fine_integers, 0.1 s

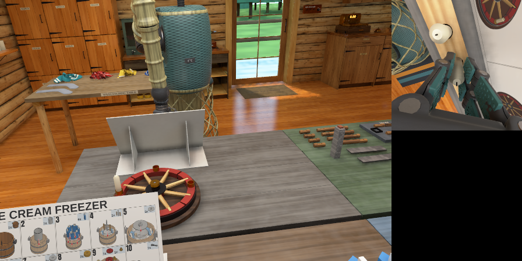R 459 -214 63, 0 0 -100, 73 -68 0, 18. Base. Camera 1771 -343 696, -88 20 -43, 24 97 -5
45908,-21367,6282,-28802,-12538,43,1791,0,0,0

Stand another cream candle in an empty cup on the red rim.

45930,-21394,6453,-28805,-12538,47,1377,1,1,0
